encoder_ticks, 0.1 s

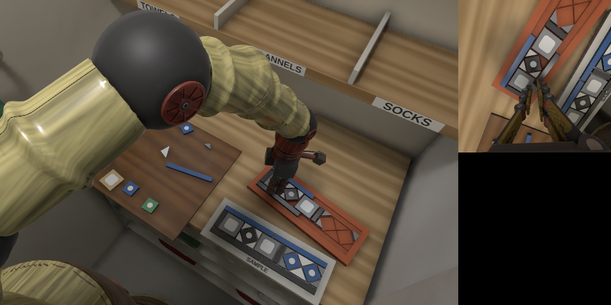R joints 19 32 33 76 1 39 -136, 630 -208 63, -1 1 -100, -90 -44 0, 11. Torso joints 263. Base. Camera 193 -290 845, 49 27 -83, 52 -85 3
2269,2413,2426,2908,2058,2495,501,11,263,0,0,2048

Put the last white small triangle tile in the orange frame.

2312,2441,2414,2877,2059,2507,395,9,263,0,0,2048
